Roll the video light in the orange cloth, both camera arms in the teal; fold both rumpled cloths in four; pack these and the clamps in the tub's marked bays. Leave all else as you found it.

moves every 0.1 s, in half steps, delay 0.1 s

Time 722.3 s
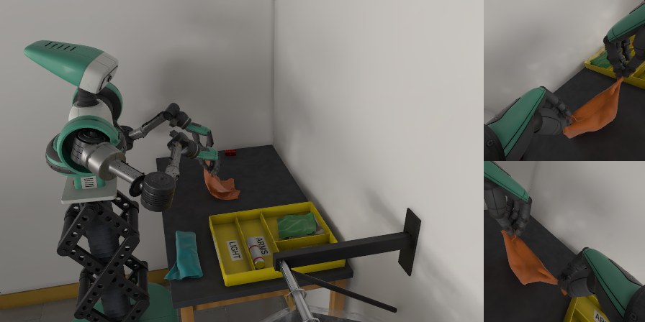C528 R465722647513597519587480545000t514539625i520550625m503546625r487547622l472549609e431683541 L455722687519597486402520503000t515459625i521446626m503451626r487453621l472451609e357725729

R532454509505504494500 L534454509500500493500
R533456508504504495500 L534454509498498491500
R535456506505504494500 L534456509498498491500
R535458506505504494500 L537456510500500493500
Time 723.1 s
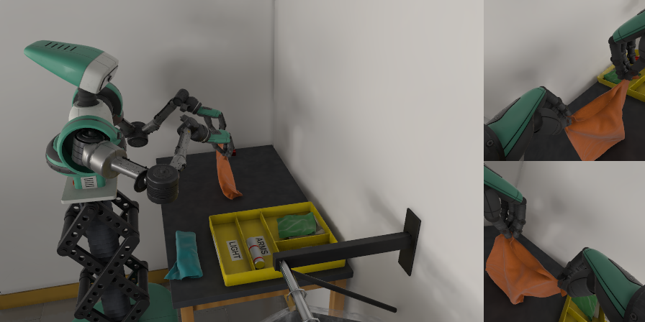C528 R479705651522594525587470538000t514540625i520550625m503546625r487547622l472549609e434679544 L471705691529595486405530501000t515459625i521446626m503451626r487453621l472451609e374720729

R540466507502502493500e510484513 L543466510500500493500
R542468509502502493500 L543466510500500493500
R544468509502502493500 L544466509500500493500
R546468511502502493500 L546468508500500493500
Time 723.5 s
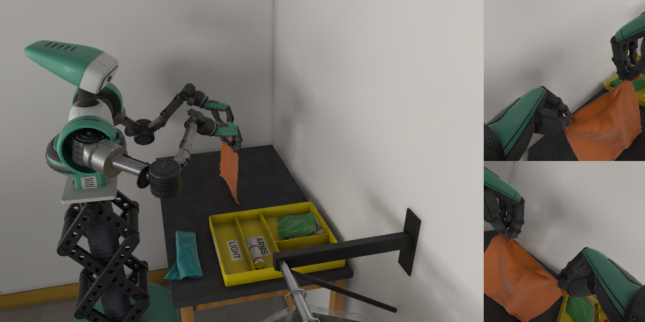C528 R488698652527593526587465536000t514540625i520550625m503546625r487547622l472549609e436675547 L480698693533593486406534501000t515458625i521445626m503451626r487453621l472451609e382717728

R547468510502502493500 L547470510500500493500
R549470508504502495500 L547472510500500493500
R550472510504502495500 L548472511500500493500
R547476510502502493500 L546474511500500493500
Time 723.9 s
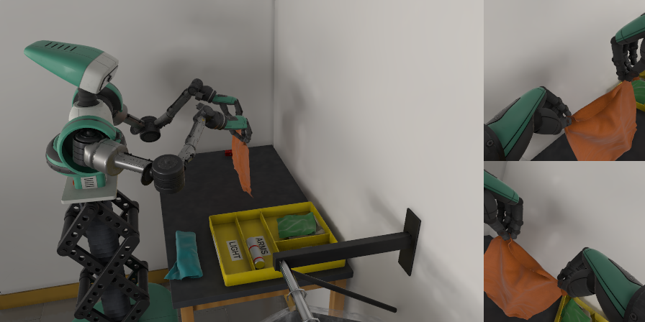C528 R498692654530591527586462535000t514540625i520550625m503546625r487547622l472549609e438674551 L490692695537592485408538502000t515458625i521445626m503451626r487453621l472451609e389713726

R542480509502502493500 L542478509500500493500
R535484506 L533484508
R526486505502502496500e504490509 L525488506502498496500
R515490504 L514490502500498497500
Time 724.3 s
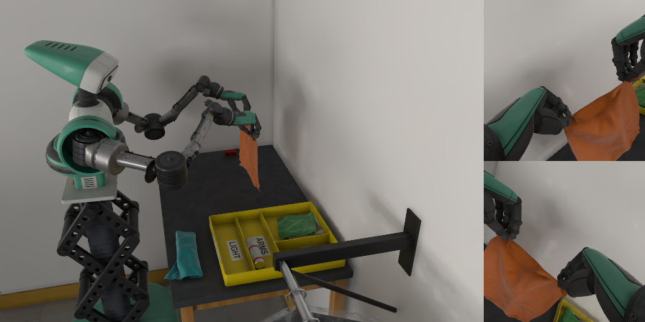C528 R505689656533590527585459534000t514540625i520550625m503546625r487547622l472549609e440673555 L497689696540590485409541502000t515458625i521445626m503451626r487453621l472451609e394709725

L504496499
hold
hold
hold
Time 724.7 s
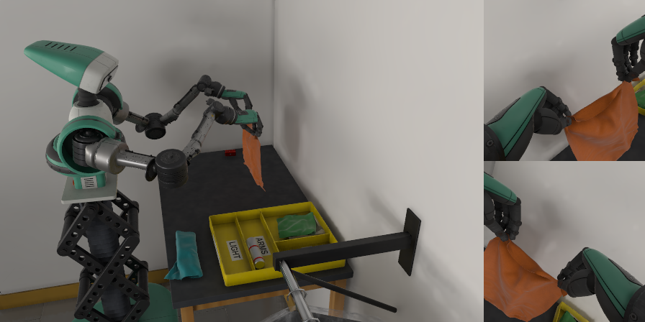C528 R507687656534590528584457533000t514540625i520550625m503546625r487547622l472549609e440672556 L499687697542590486409542501000t515458625i521445626m503451626r487453621l472451609e396709724

hold
hold
R513504500500498500500 L512502503499502498500
R526508505502498499500 L525508506
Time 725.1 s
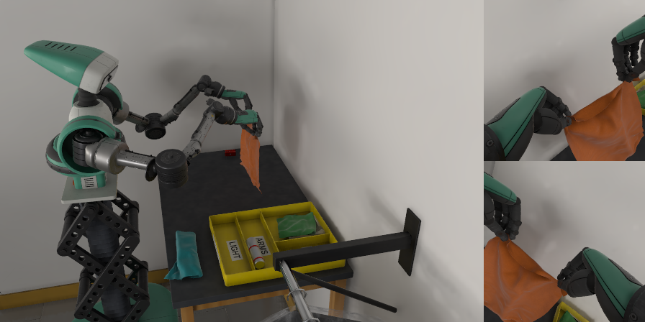C528 R507687656534590528584457533000t514540625i520550625m503546625r487547622l472549609e440672555 L499688697542590486409542501000t515458625i521445626m503451626r487453621l472451609e396709724

R539514508503496498500 L537514510499504496500
R542520509503496498500 L542520509499504496500
R539526506503494498500 L537526510499504496500
R531530504503494498500 L530530507499504496500
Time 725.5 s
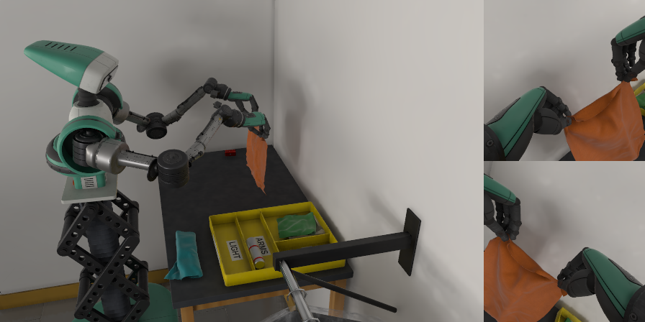C528 R515691658534589530583456534000t514540625i520550625m503546625r487547622l472549609e441673558 L507691698543589484410544503000t515458625i521445626m503451626r487453621l472451609e397708723

R522536503 L524536505
R518542504 L517542502499502498500
R512546503 L512546503
R506544501 L505546504
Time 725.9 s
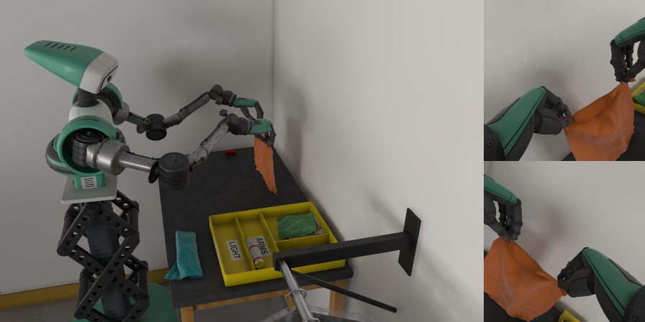C528 R520699659534588532582455536000t514540625i520550625m503546625r487547622l472549609e441677560 L512698699544588482411546505000t515458625i521445626m503451626r487453621l472451609e397709722

R492540499500500503500e498510497 L494540499500500503500
R480534497498500504500 L479534496500500507500
R468528494498500507500 L467528492500500507500
R458528491498500507500 L458528491500500507500
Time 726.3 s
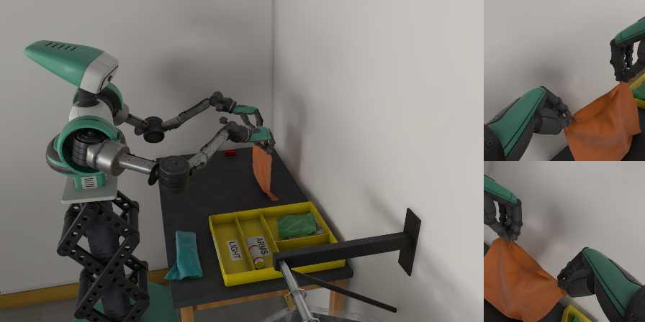C528 R518707658533589531583457536000t514540625i520550625m503546625r487547622l472549609e441680560 L510706699542589482410543505000t515458625i521445626m503451626r487453621l472451609e394712722

R454526489498500507500 L456528491500500507500
R453528490498500507500 L456528491500500507500
R457530492496500508500 L458530491500500507500
R461530492496500508500 L461530492500500507500
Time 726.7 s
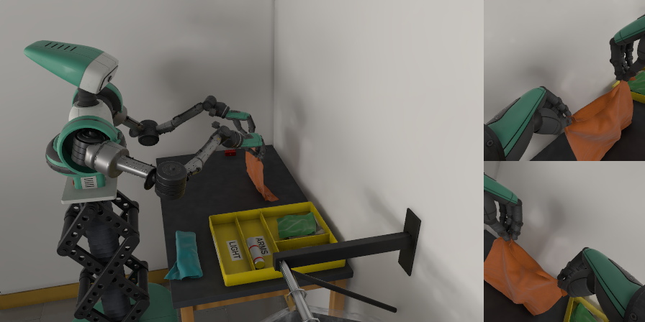C528 R509713656529591530585461537000t514540625i520550625m503546625r487547622l472549609e439682555 L501713697537591482408539505000t515458625i521445626m503451626r487453621l472451609e388716723

R464532492496500508500 L464530492500500507500
R464532492498500507500 L465532494500500507500
R465532494498500507500e494504489 L465532494500500507500
R465532494496500508500 L467532492500500510500
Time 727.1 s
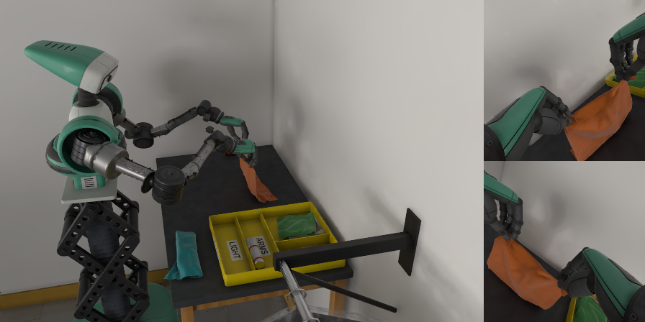C528 R501719655524593528587466537000t514540625i520550625m503546625r487547622l472549609e437685553 L493719696533593483406534505000t515458625i521445626m503451626r487453621l472451609e382720724

R467530492496500508500 L467532492500500510500
R465532494496500508500 L467534492502500509500
R465534494496500508500 L467534492500500507500
R466532495498500507500 L468530491500500507500
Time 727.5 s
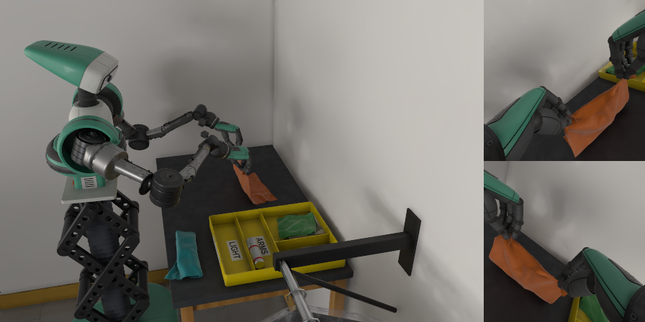C528 R494726654519595525588472538000t514540625i520550625m503546625r487547622l472549609e435686551 L486726694528595483404529505000t515458625i521445626m503451626r487453621l472451609e376722725

R479520496498500504500 L479518496
L492506499
hold
L500500500
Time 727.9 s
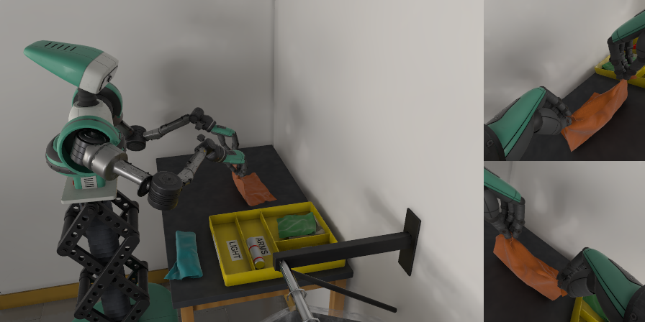C528 R490729653517596524589475538000t514540625i520550625m503546625r487547622l472549609e434688550 L482729693525595483404526505000t515458625i521445626m503451626r487453621l472451609e373723725

hold
R497500500 L497502500
R486512498500500503500 L486512498500500503500
R475526494498500504500 L474524495500500507500
R467534492498500507500 L467534492500500507500
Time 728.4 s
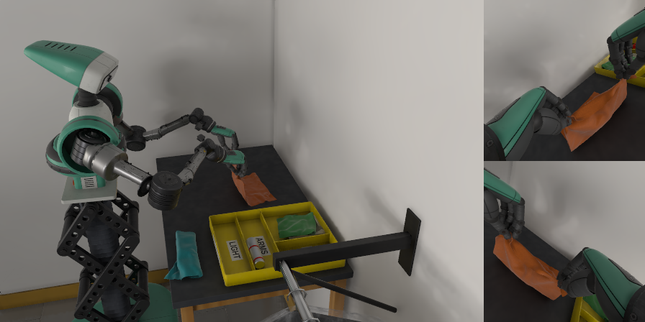C528 R490730653516596524589475538000t514540625i520550625m503546625r487547622l472549609e434688549 L482730693525595483403526505000t515458625i521445626m503451626r487453621l472451609e372724725

R467534492496500508500 L467536492500500507500
R465534494496500508500 L467536492499500508500
R468534494498500507500 L470534493499500508500
R466534495498500507500e494506495 L470534493500500507500
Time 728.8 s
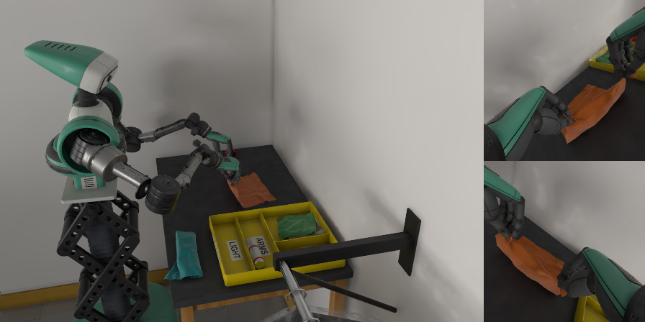C528 R484736651512597522590480539000t514540625i520550625m503546625r487547622l472549609e432691548 L476736692520597484402521505000t515458625i521445626m503451626r487453621l472451609e366725726

R468534494496500508500 L467534492502500509500
R467532492496500508500 L465534494502500509500
R464534492498500507500 L465534494500500507500
R464532492498500507500 L467532492500500507500
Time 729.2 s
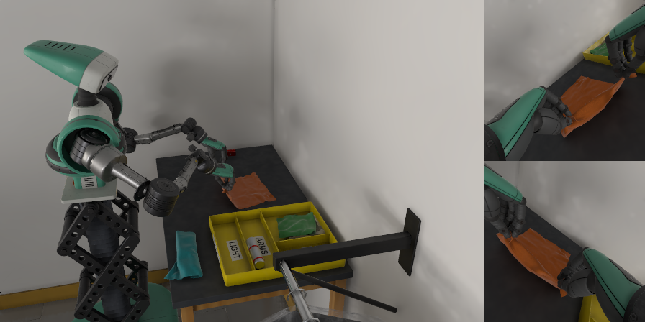C528 R476744650507598520591486539000t514540625i520550625m503546625r487547622l472549609e431692547 L468744691514598484401515505000t515458625i521446626m503451626r487453621l472451609e361726726

R465530494498500507500 L466530491500500507500
R464530492496498508500 L464530492500500507500
R462530493 L462532493500500507500
R461530492496500505500 L462530493500500507500
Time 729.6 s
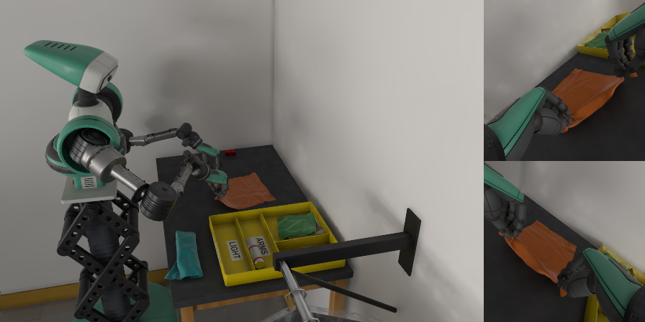C528 R469751648502598518591491540000t514540625i520550625m503546625r487547622l472549609e429695546 L461751689509598484401510504000t515458625i521446626m503451626r487453621l472451609e355727726

R460528493498500507500 L461528492500500507500
R460522493496500508500e496504495 L460522490500500507500
R458518491498500507500e496502495 L458520491500500507500
R458514491498500504500 L456516491500502507500
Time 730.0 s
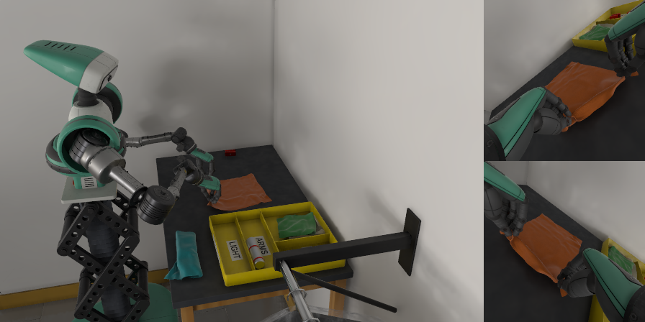C528 R460757647498599516592496540000t514540625i520550625m503546625r487547622l472549609e427697545 L453757687505599484400505504000t515458625i521446626m503451626r487453621l472451609e348727726

R454514489498500504500 L454514492
R453512490498500504500 L454512489501500504500
R454514492498500504500 L456514491
R461516492 L461518492500500503500
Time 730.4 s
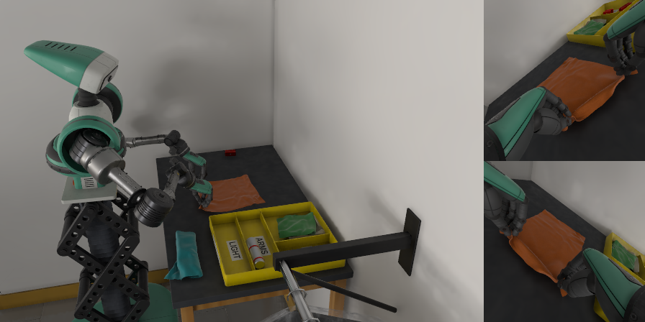C528 R451760645495599515592499540000t514540625i520550625m503546625r487547622l472549609e425699543 L443760686501599484400502505000t515458625i521446626m503451626r487453621l472451609e341726727

R465520494 L467520492
R475518494 L475518494
R482516496 L480516497
R490508497 L489510498
